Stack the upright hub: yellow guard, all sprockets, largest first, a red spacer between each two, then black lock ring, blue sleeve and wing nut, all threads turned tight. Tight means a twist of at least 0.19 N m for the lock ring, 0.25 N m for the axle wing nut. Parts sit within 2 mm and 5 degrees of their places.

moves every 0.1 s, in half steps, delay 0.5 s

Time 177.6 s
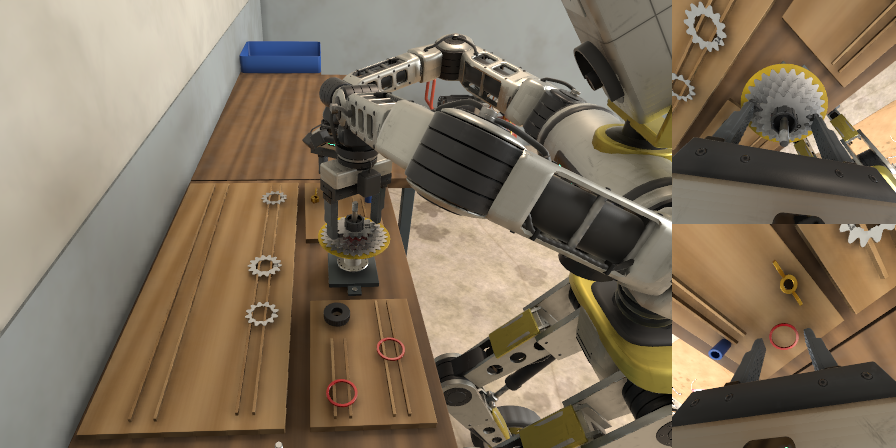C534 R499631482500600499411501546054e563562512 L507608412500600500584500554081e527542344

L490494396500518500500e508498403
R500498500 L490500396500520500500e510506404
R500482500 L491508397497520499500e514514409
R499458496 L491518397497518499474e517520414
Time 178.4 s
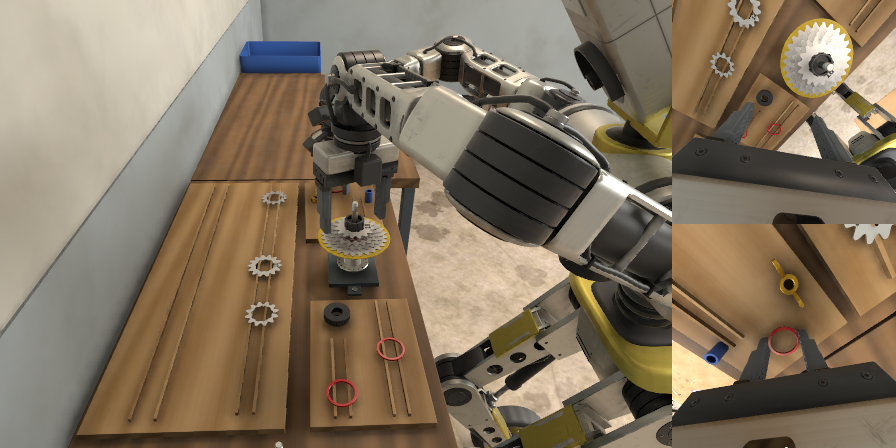C534 R499631482501600499411501546040e564562512 L504593386500600500592500539081e532537317

R508450415 L493564421499508498500
R510452414500500500500 L493560425499508498500
R510452414 L496546440498506501500
R509452412 L497532459498504501500
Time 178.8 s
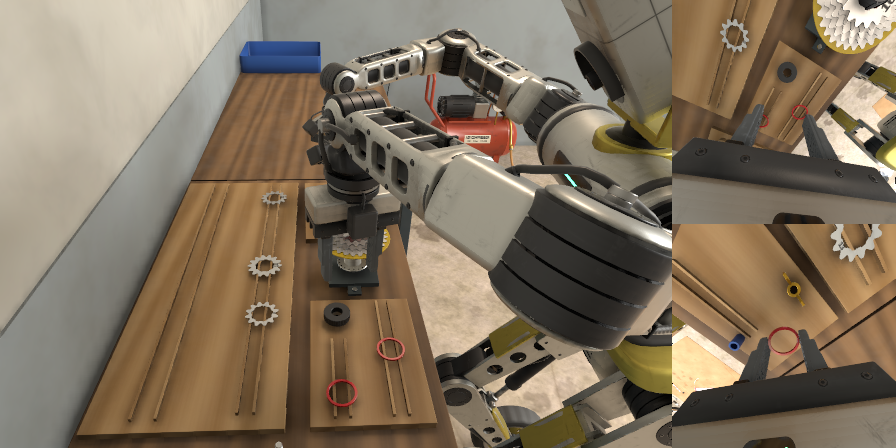C534 R500615474500600500411500546040e563556510 L502603362500600500596500528055e537544299

R510454414e469462453 L498518479500502500500
R510456414e471460450
R511464408e466468446
R510476404e465474441
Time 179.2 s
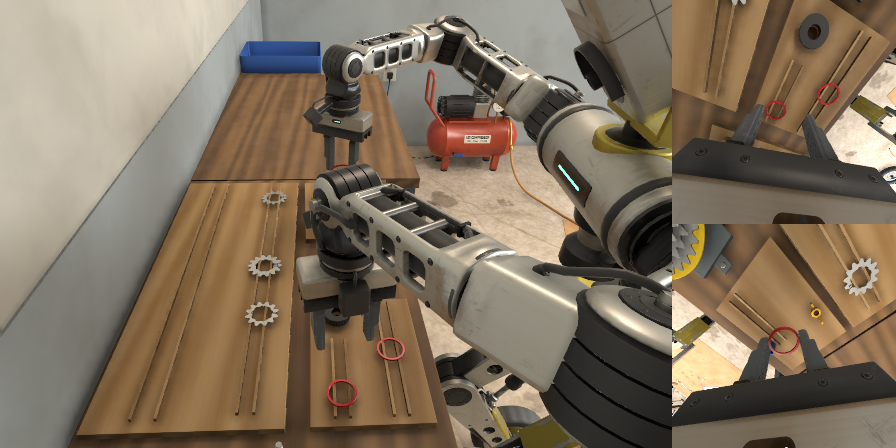C534 R502605457500600500411500547040e556549503 L501615347500600500597500523055e542552287

R509490405e466480439 L500500500
R509500410e467486440
R509506427e474490450
R506506448e483494463
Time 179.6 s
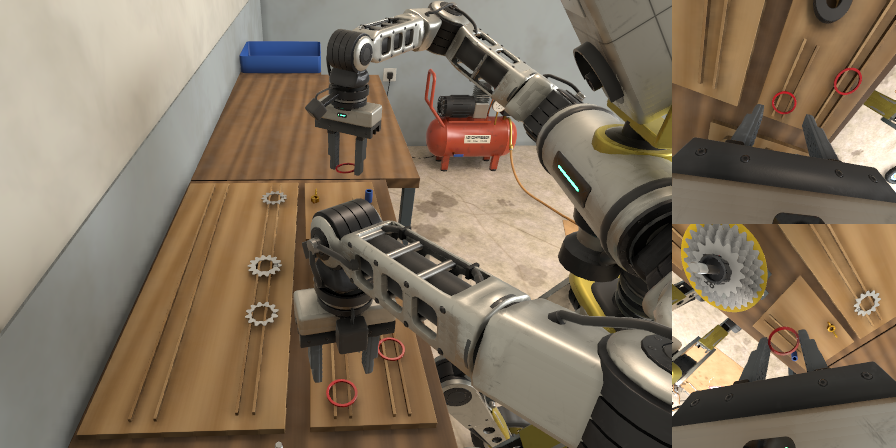C534 R504594435500600500411500547040e549541492 L501618343500600500598500522055e544554286

R502504474
R500500493
R500500500
hold
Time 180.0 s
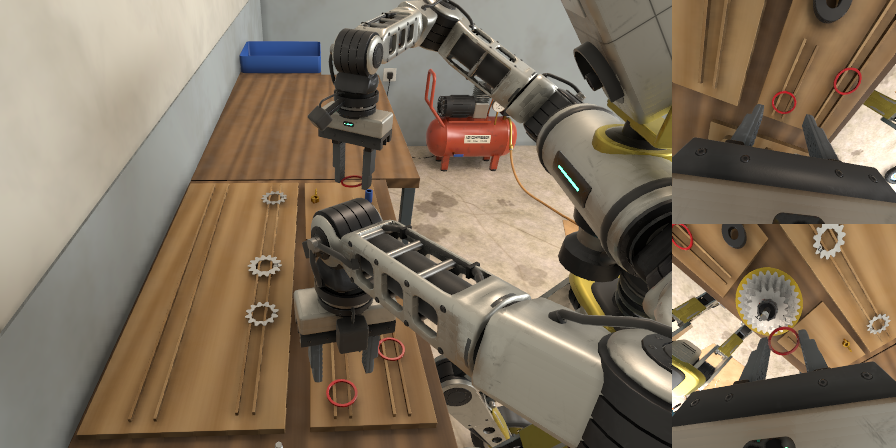C534 R506593417500600500411500546040e541537479 L501618343500600500598500522055e544553286

R500504500501500502500
R498524501508500512500
R498544501514500522500
R500548500513500523500
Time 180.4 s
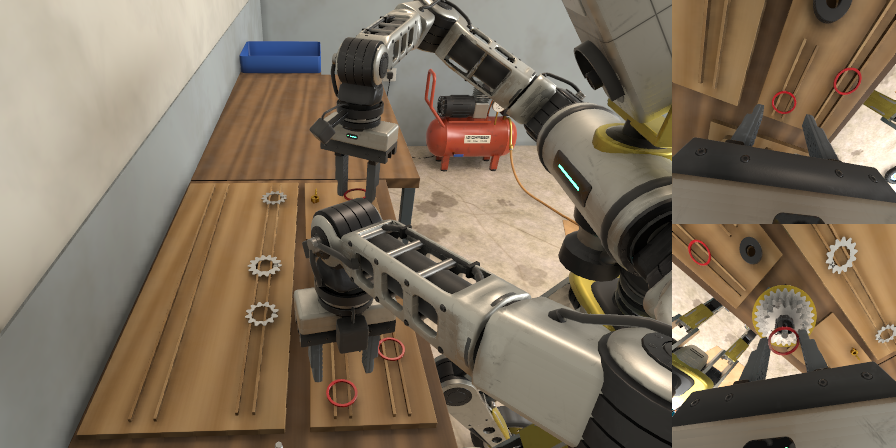C534 R507594412500600500411500546040e540537476 L501618343500600500598500522055e544553286

R502540499509500518500
R503526501507500510500
R500514500504500507500
R497506502
R493502504
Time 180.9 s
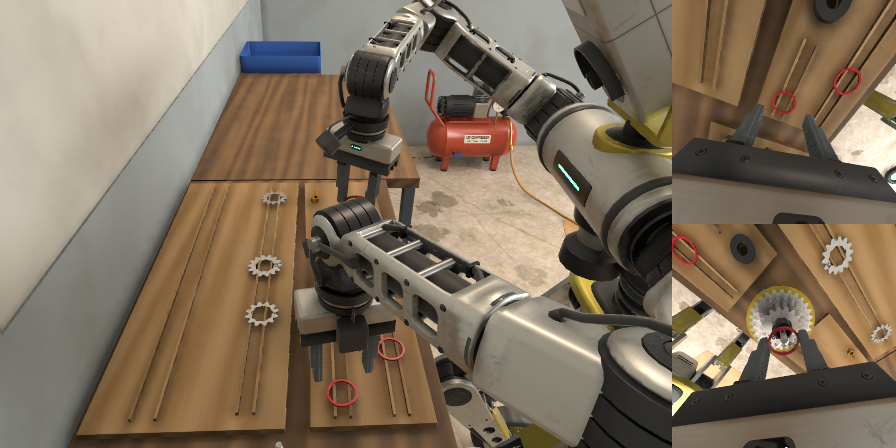C534 R507602412487599508412485546040e540537474 L501618343500600500598500522055e544553286

R495502503496500493500e501502504
R498502501492500488500
R498504501493500486500
R500506500493500486500
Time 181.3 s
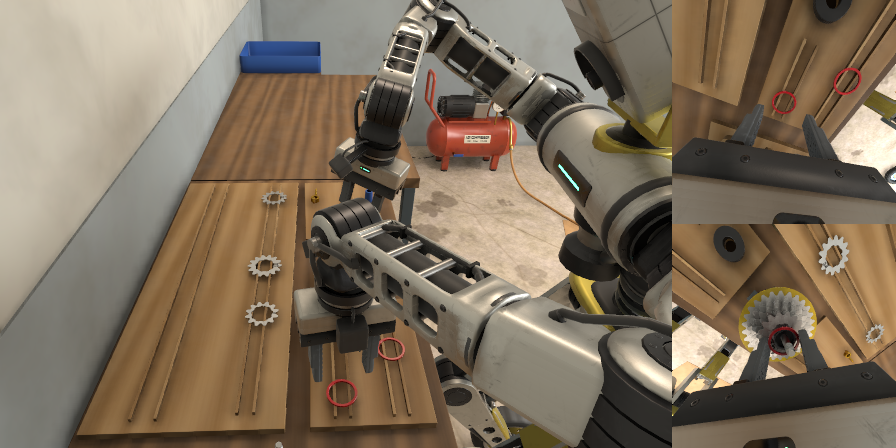C534 R507606412481598511414478545040e539537473 L501618343500600500598500522055e544553286

R500508500496500491500
R500508500
R501508502
R501506502
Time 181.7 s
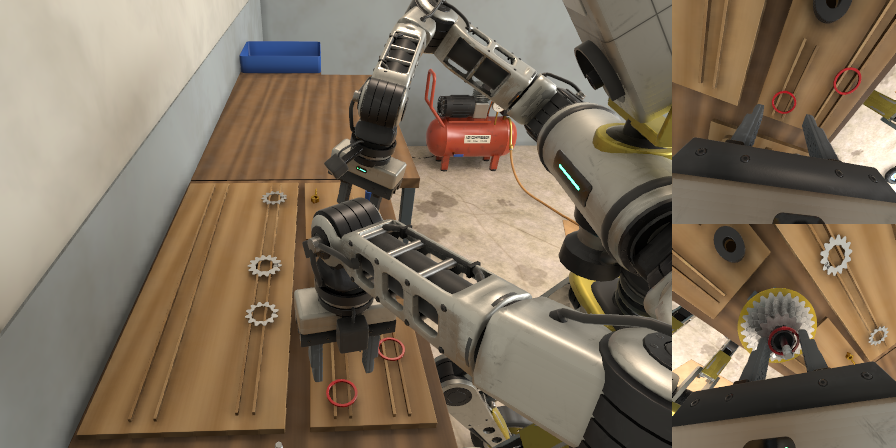C534 R506606412489599507412487546040e539538475 L501618343500600500598500522055e544553286

R500504500
hold
hold
hold
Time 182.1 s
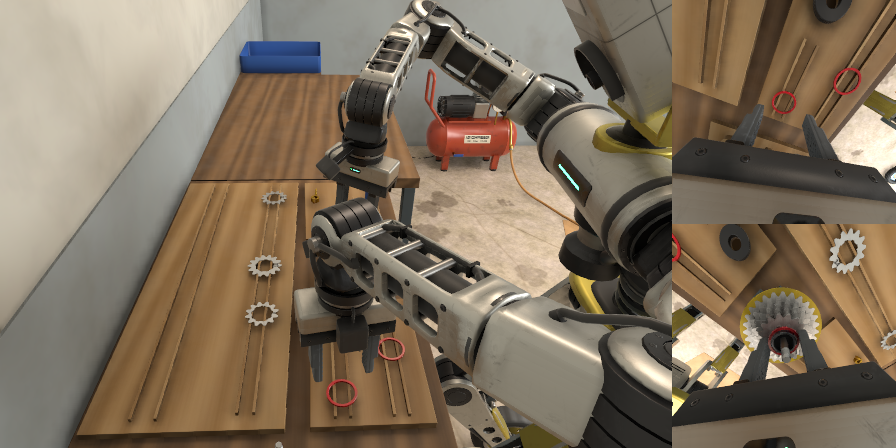C534 R506607412493600505412492546040e538540475 L501618343500600500598500522055e544553286

R500500500500500500515
hold
hold
hold
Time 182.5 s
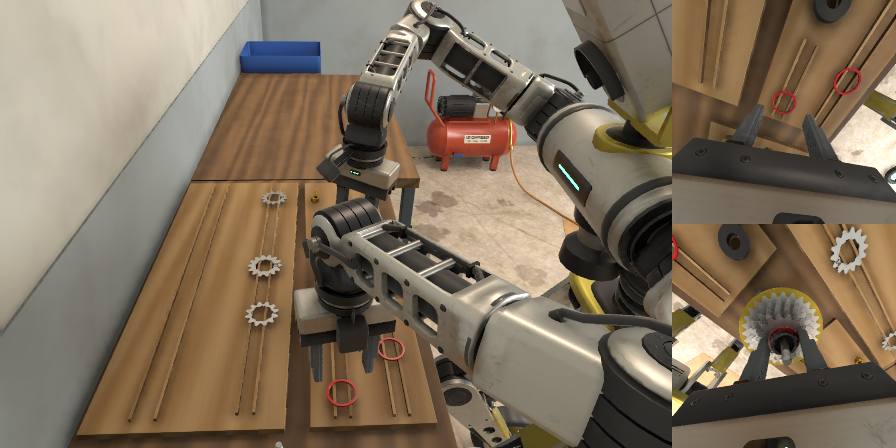C534 R507608412493600505412492546040e538540475 L501618343500600500598500522055e543553286

R500490500
R502474499
R497450499500500500518
R488430501
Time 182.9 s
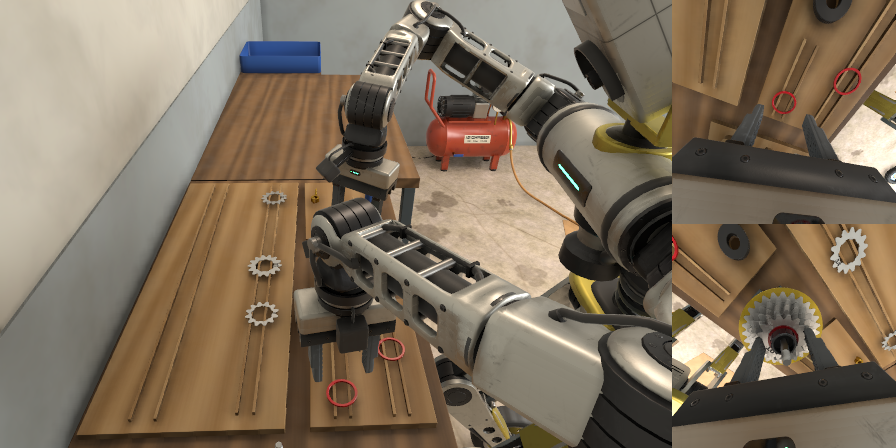C534 R506608412493600505412492546055e538540475 L501618343500600500598500522055e543553286

R467432498499500498500e506478484
R435458496498500497500e490494468
R412478494497500495500e475514456
R406490493497500495500e470522448
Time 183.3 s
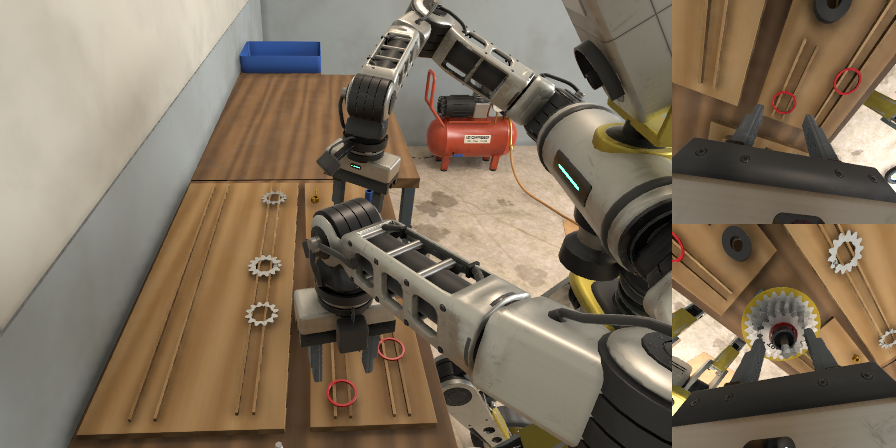C534 R506600412493600505412492546073e539538475 L501618343500600500598500522055e544553286

R406502493498500497500e470528441
R409520494498500497500e469538436
R420544496e471548442
R440570497497500499500e475552459
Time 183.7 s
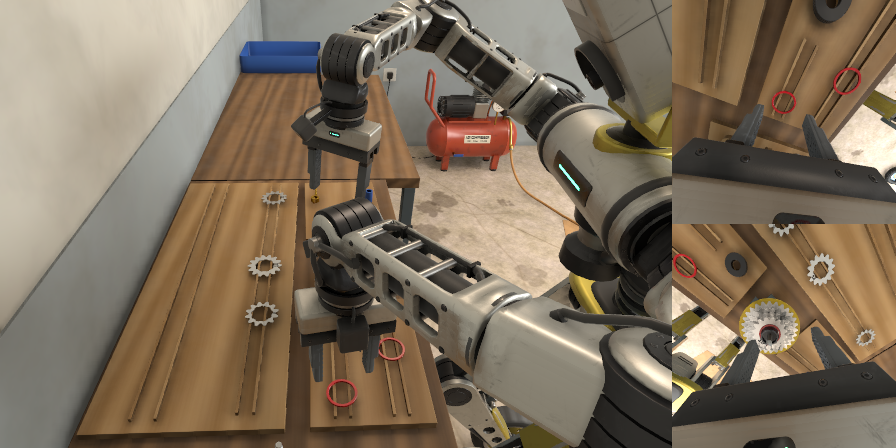C534 R493591412496600503411495546073e537537469 L501618343500600500598500522055e544554286

R457584497e481552475
R470588498e484548484
R482578498
R488560501500500500500
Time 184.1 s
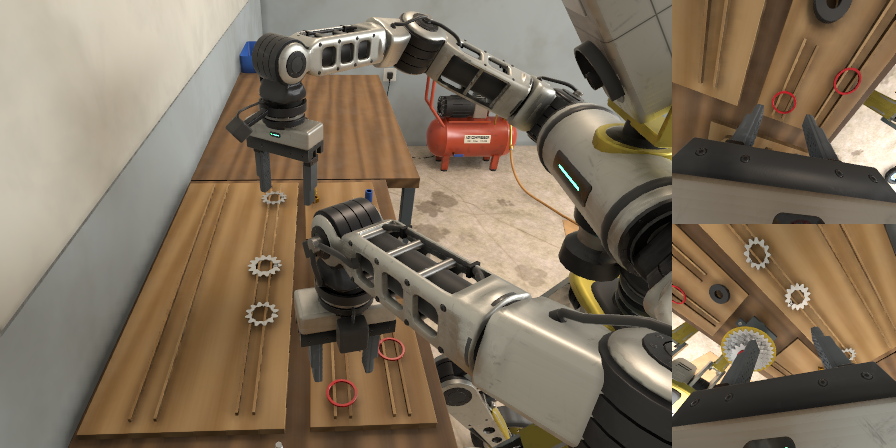C534 R473597410500600501411500546073e530545455 L501618343500600500598500522055e544553286

R493536500
hold
R500502500
R500500500
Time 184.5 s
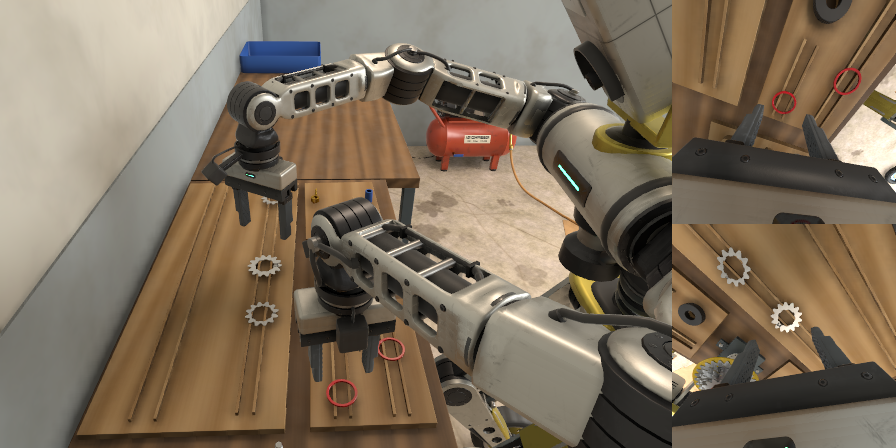C534 R467613410500600500411500546073e527556451 L501618343500600500598500522055e544554286

hold
hold
hold
hold
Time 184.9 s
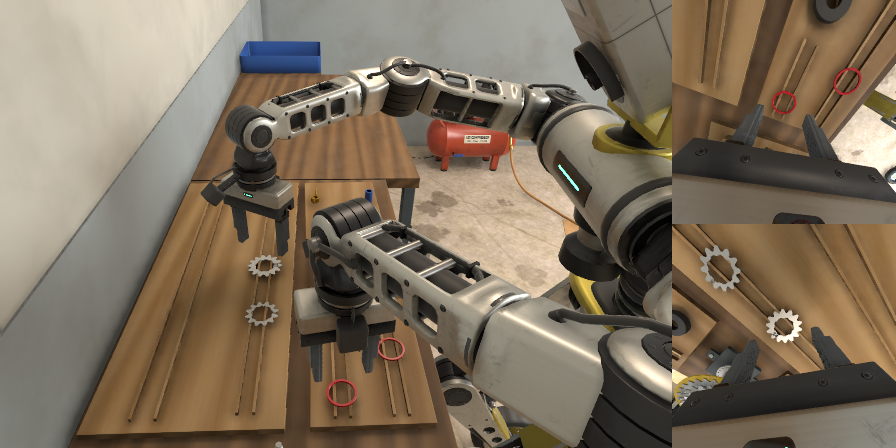C534 R466618410500600500411500546073e526559450 L501618343500600500598500522055e544554286

hold
R500522500
R499546498
R500556500
R500548500
R500528500
R500510500
hold
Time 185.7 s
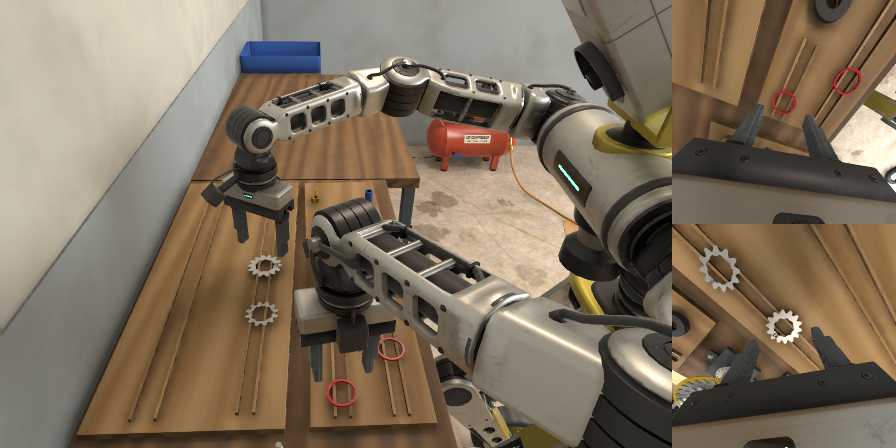C534 R466623410500600500411500546073e526562450 L501618343500600500598500522055e544554286

R500500500
R500500500500500500476
hold
hold
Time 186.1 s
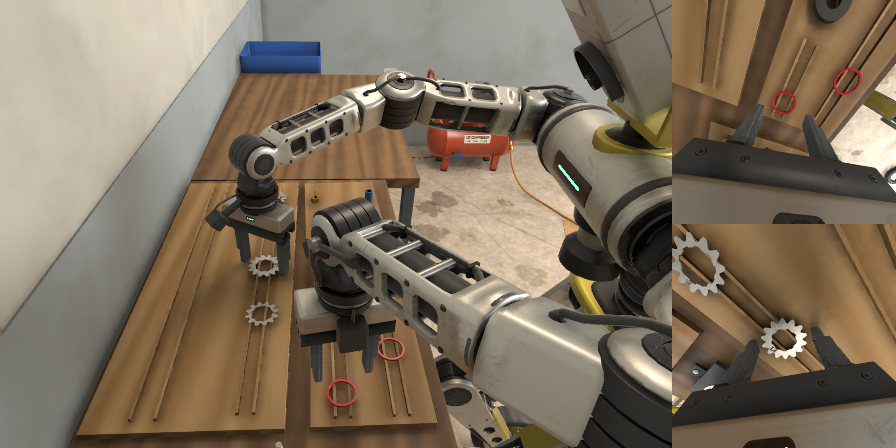C534 R466630409500600500411500546073e525565450 L501618343500600500598500522055e544554286

hold
R500496500
R502480499e502482499
R502458499
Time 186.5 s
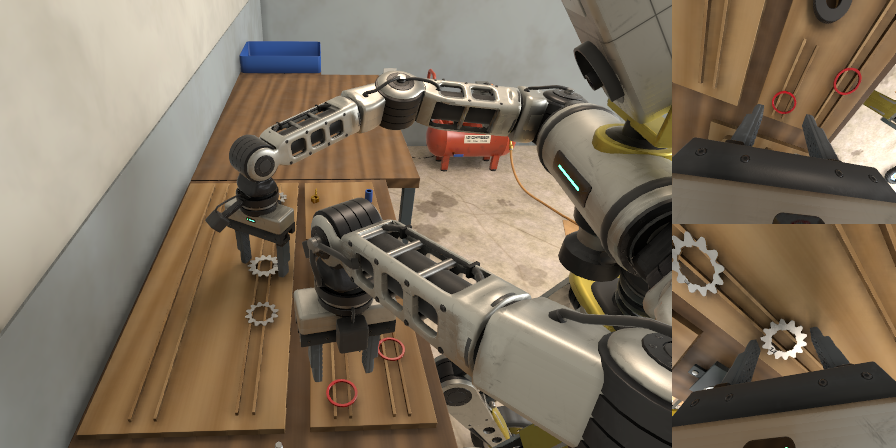C534 R466630410500600500411500546058e525565450 L501618343500600500598500522055e544554286

R510436501
R523420502
R536414503
R548418504e521440539
R557422505
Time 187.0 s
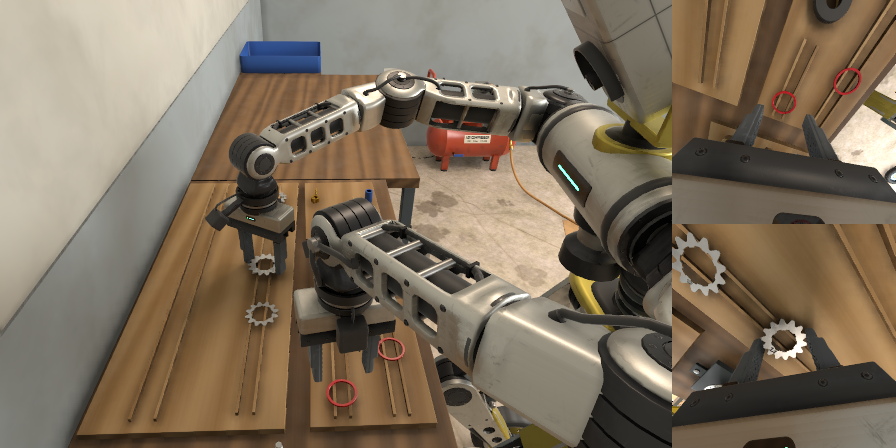C534 R466625409500600500411500546058e525562450 L501618343500600500598500522055e543553286

R563426504
R573440504
R581456506e532460548
R588480506e532468548
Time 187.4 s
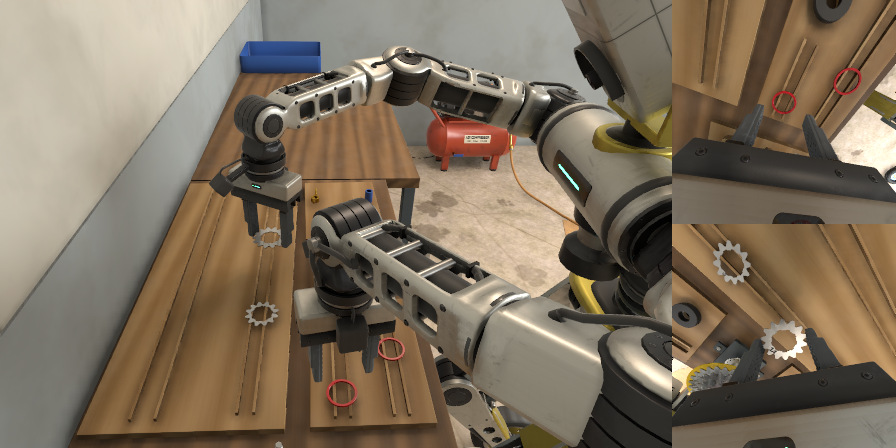C534 R474607410500600500411500546058e529550457 L501618343500600500598500522055e543553286

R588498506e528480546
R573506504
R553506503
R527504501
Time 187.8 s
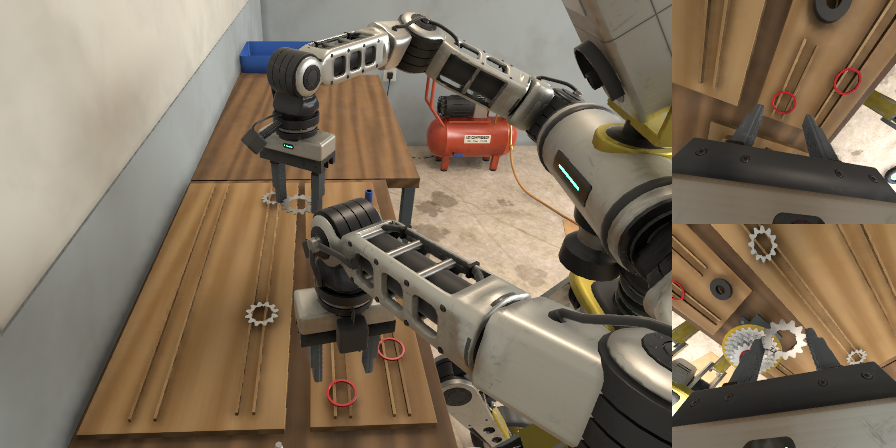C534 R487595411499600500411499546058e535540467 L501618343500600500598500522055e544554286

hold
hold
hold
R500522500505502504500
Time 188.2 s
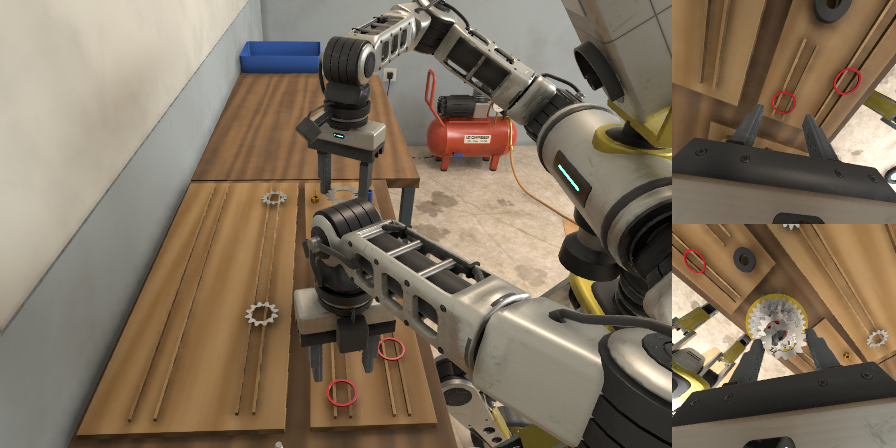C534 R505594412500600500411500546058e540537476 L501618343500600500598500522055e544554286

R499544498508502509500
R501548497509500513500
R503540498509500513500e498496489
R502526499507500510500
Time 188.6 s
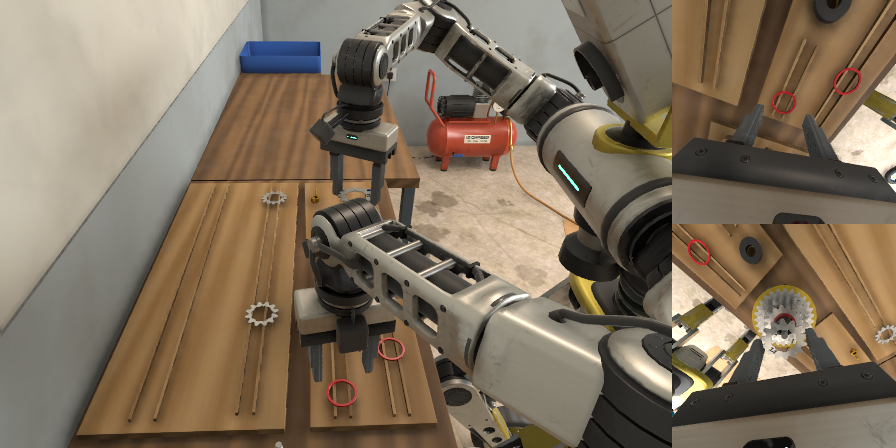C534 R507594412500600500411500546058e540537476 L501618343500600500598500522055e544554286

R500512500503500508500
R497506502
R493502504500500500500
R493504504497500492500
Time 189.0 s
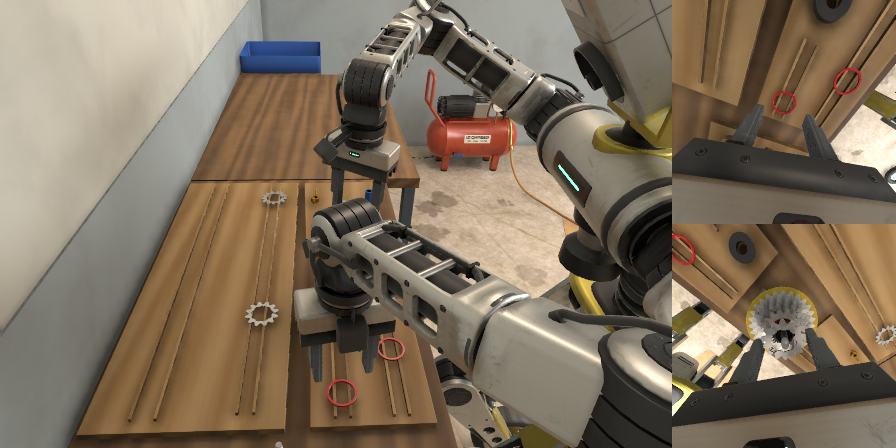C534 R507604412492599507412489547058e539538474 L501618343500600500598500522055e544554286

R497504502493500486500
R497504499491500487500
R499506498491500487500
R499508498
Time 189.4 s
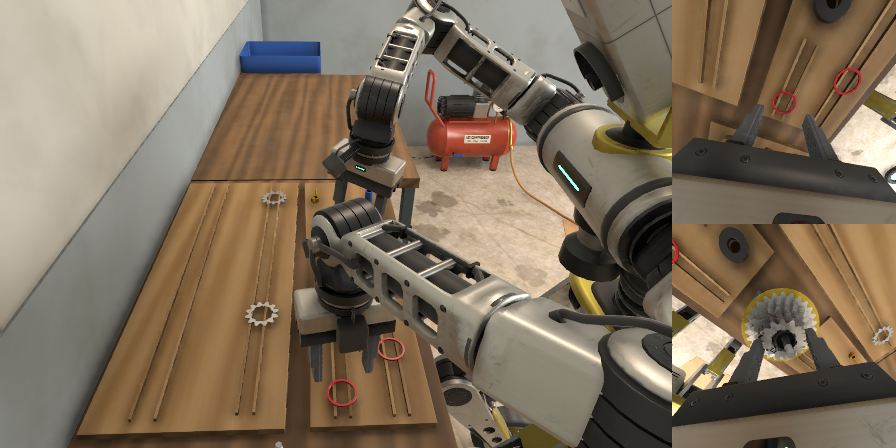C534 R507605412488599508413486546058e539538473 L501618343500600500598500522055e544554286

R502508499
R502510499
R500510500
R499506498
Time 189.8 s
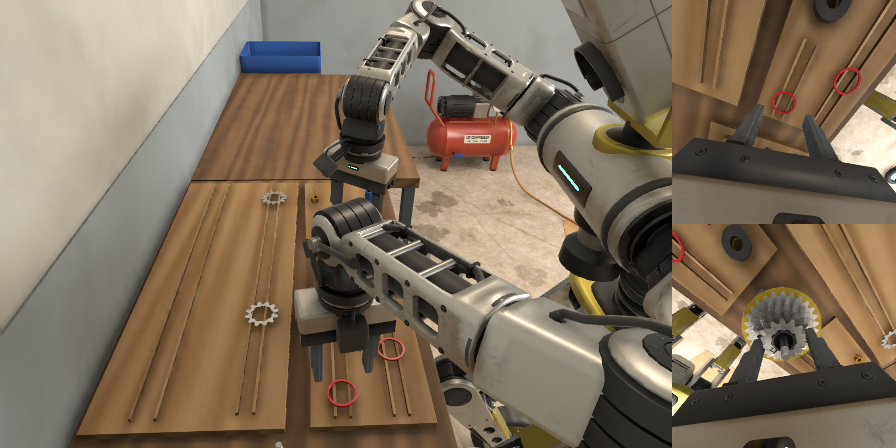C534 R506606412500600503412499547058e538541475 L501618343500600500598500522055e544554286

hold
hold
R500500500
hold
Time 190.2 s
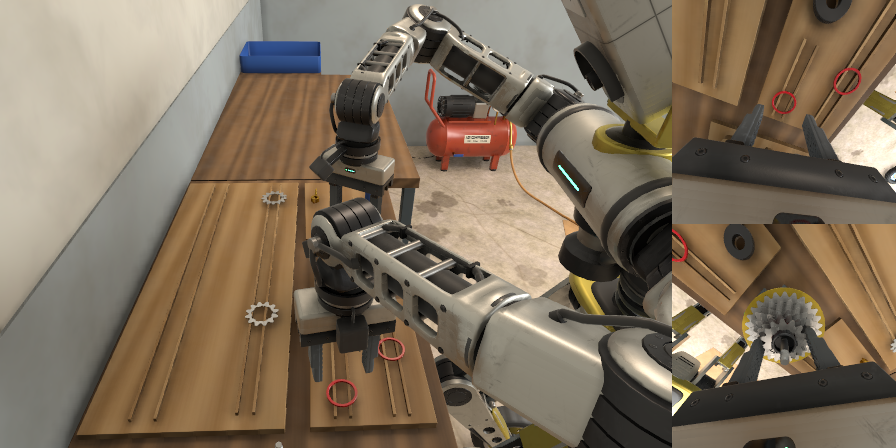C534 R507608412500600502412499547058e537543475 L501618343500600500598500522055e544554286

hold
hold
R500500500500500500515 L500524500
L500548500500502500500
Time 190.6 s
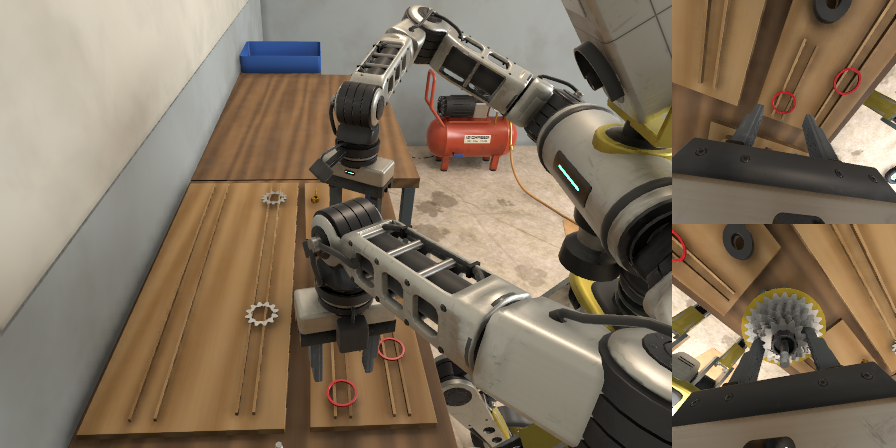C534 R507608412500600502412499547058e537543475 L501618343500600500598500522055e544554286

L500554500
R500496500 L500546500
R500480500 L500530500
R498460501 L500512500500500500476
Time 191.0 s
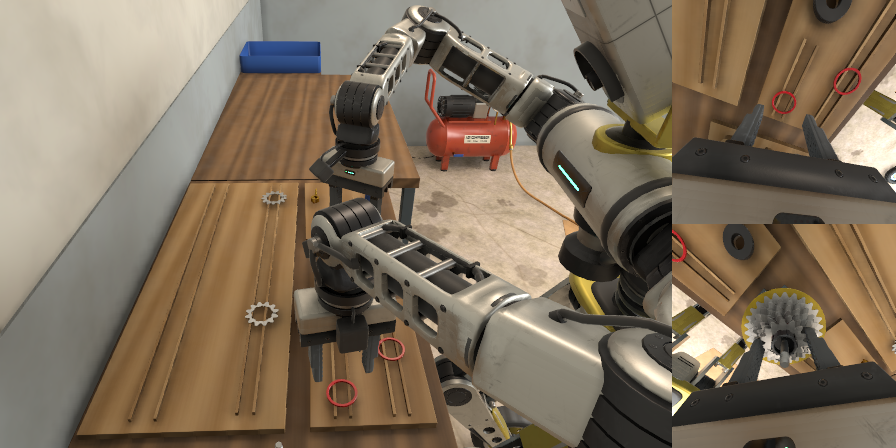C534 R507608412500600502412499547073e537543476 L501622343500600500598500522055e543554286

R492436510
R481426525
R461450550e515490519
R444482574e512506528
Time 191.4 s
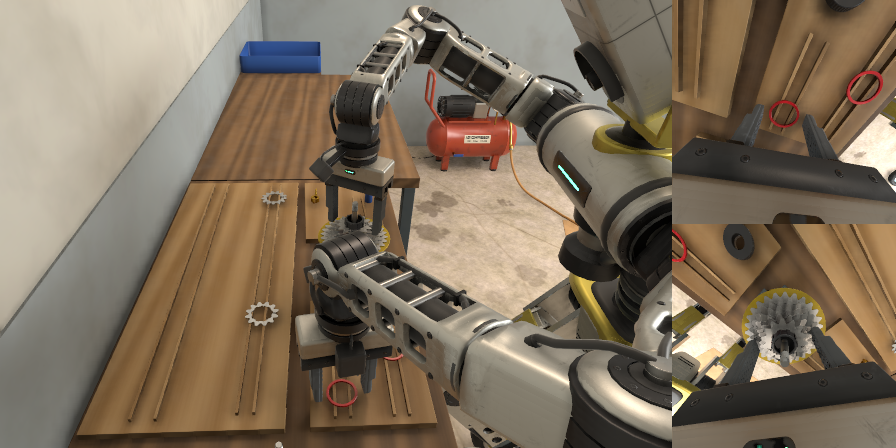C534 R507607412500600502412499547073e537542476 L501630343500600500598500521055e542559286

R436498584e508516530
R437504586500498500496e505518526 L500496500
R439510584 L500480500
R438520583500500500500 L501460504
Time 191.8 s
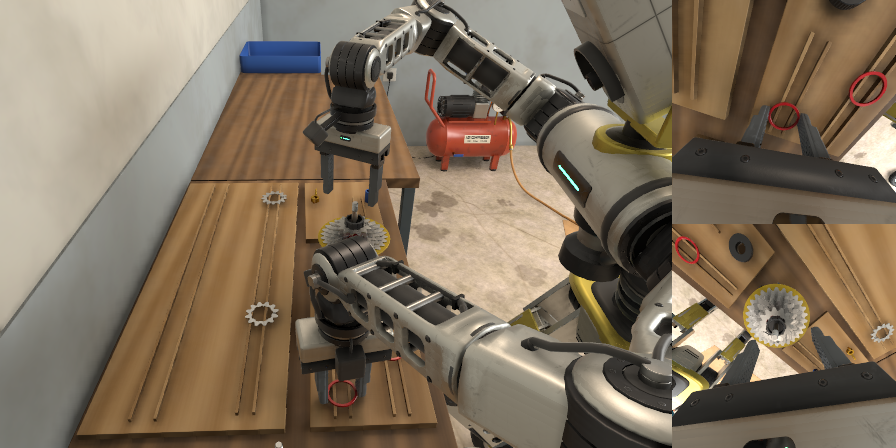C534 R502593418500600502412499547073e540539478 L501630343500600500598500521041e542559286

R440532579 L501438519e499470510
R443544577 L503428537e493460522
R447556572498500501500 L506434559e479462541
R448564566 L508444577e473466549
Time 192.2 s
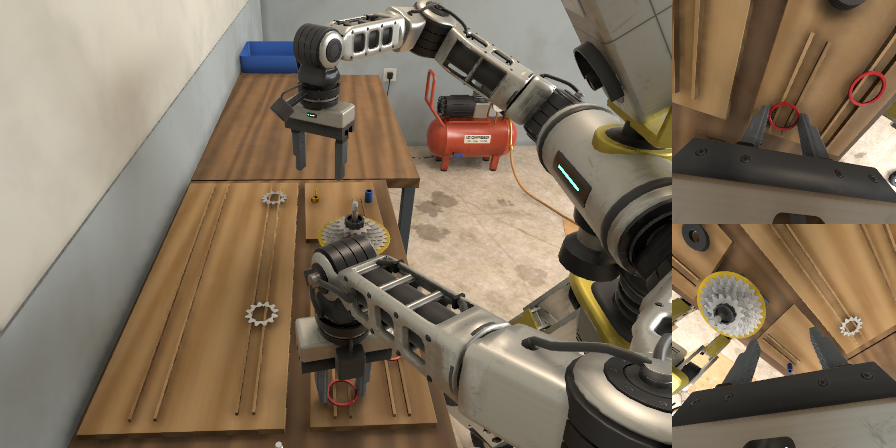C534 R486595439501600501411500546069e542543484 L501627343500600500598500521041e542558286

R450564565 L508452584e470468559
R454560560 L506454585e471470565
R463548549 L507454587e474472568
R473534532 L507454587e477472571
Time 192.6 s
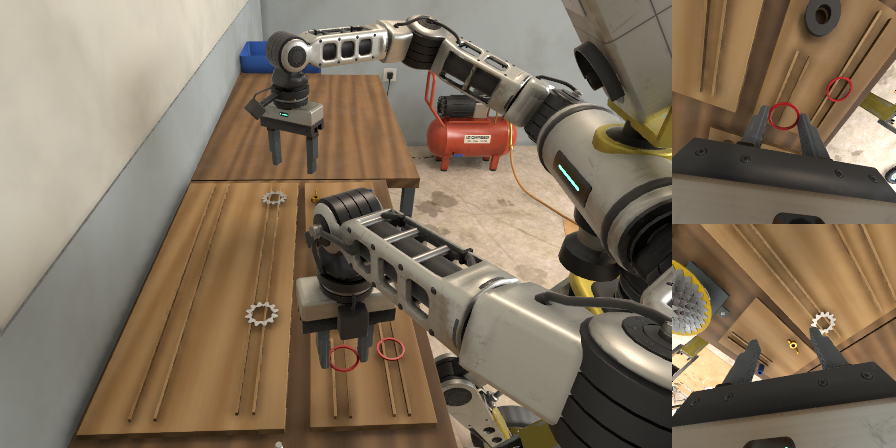C534 R475603454501600500411501546069e539550485 L502614351500600500598500521041e540551291

R486516514 L507456587e481474573
R495506503 L509460588e485476575
L508468591e487482581
L509478593e491488583
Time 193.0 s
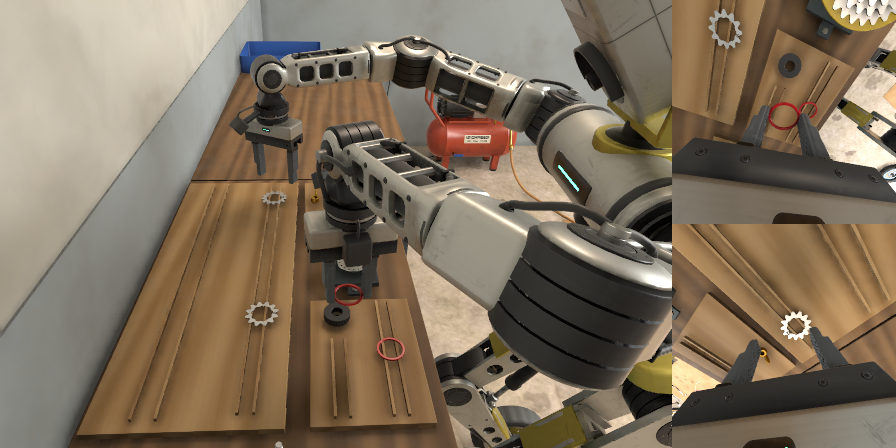C534 R465617468501600500411501546069e535559483 L503602373500600499598500521041e534544305

L507492594e492496585
L507502589e494502581
L506508570
L505506550
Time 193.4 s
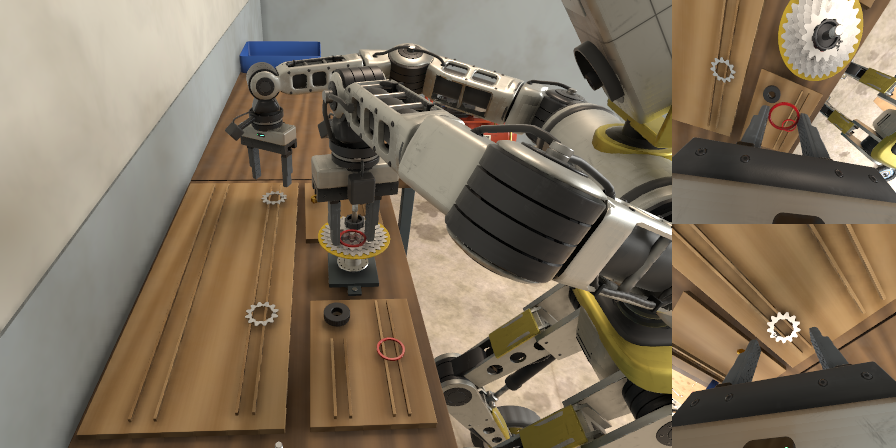C534 R463618469501600500411501546069e534560481 L505594390500600499598500521041e530539323

L501502526
L500502507
hold
hold
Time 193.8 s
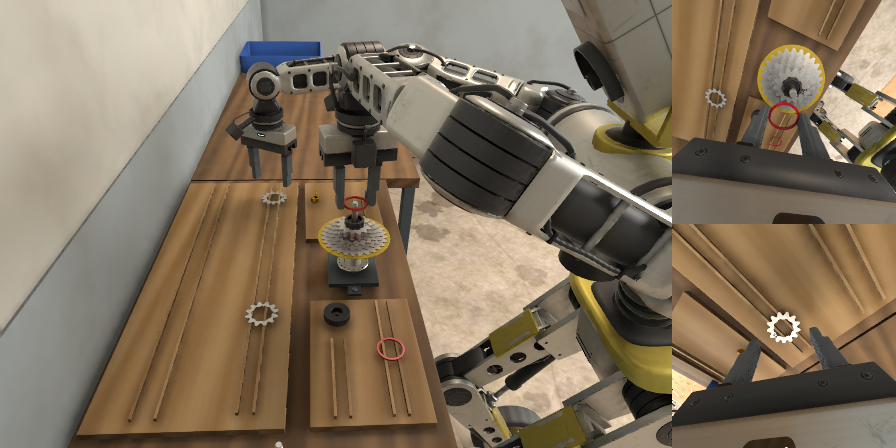C534 R463618469501600500411500546069e534560481 L507594409500600499598500521041e529539340

L498520501501500494500
L498542501501500487500
L497548499502500484500
L496540498502500484500
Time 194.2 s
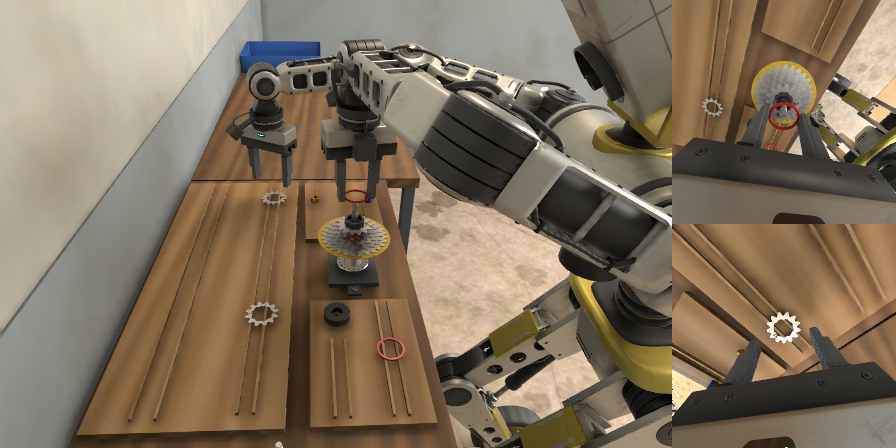C534 R463618469501600500411500546069e534560481 L507594412500600500598500521041e529539343

L497524499502500489500
L500512500502500492500
L506504501e500500500
L508502502e503492501
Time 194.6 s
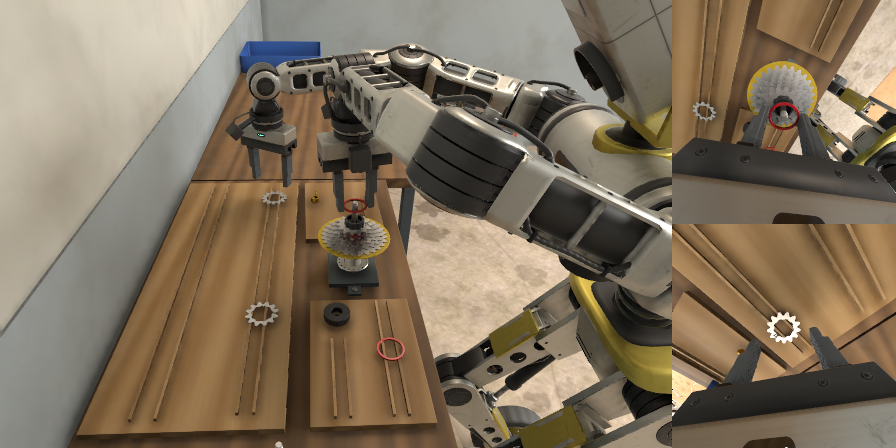C534 R463618469501600500411501546069e534560481 L507601412508600501597492521041e526545344

L506502501498500508500
L503504501497500514500
L502506499497500517500
L500508500497500514500
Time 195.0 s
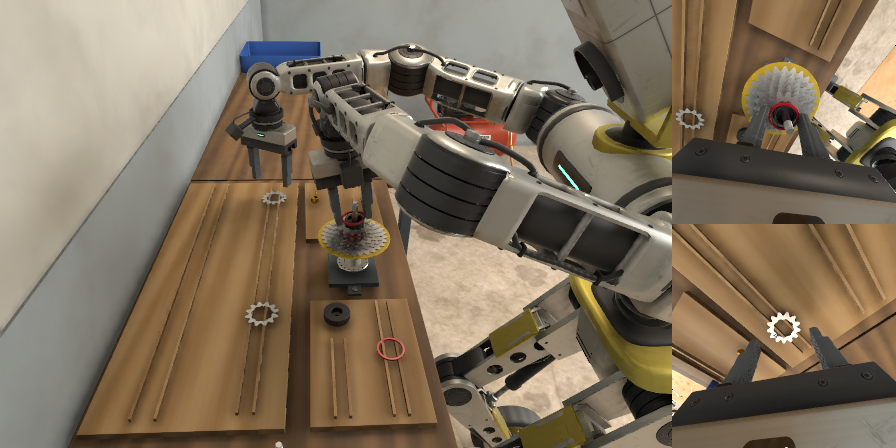C534 R463618469501600500411500546069e534560481 L507605412515599502597485521041e525548344

L500508500498500508500
L499508498
hold
hold
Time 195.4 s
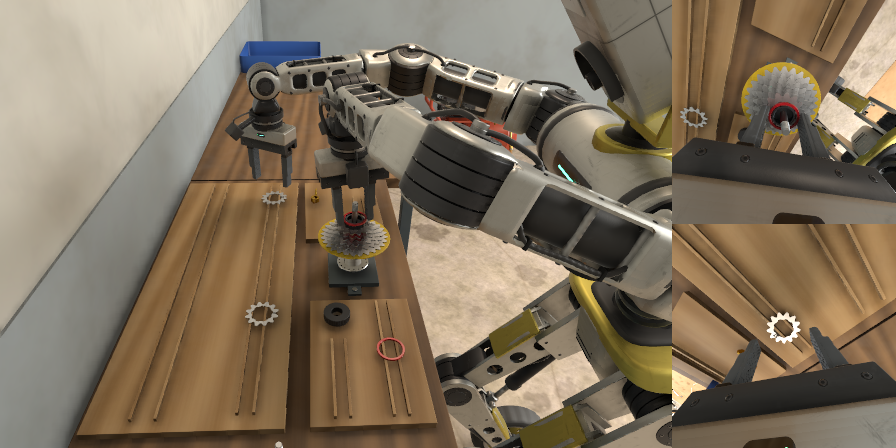C534 R463618469501600500411501546069e534560481 L507606412505600500598495521041e526545344

hold
R501522502 L500500500498500501514
R503546501
R503554501501500502500
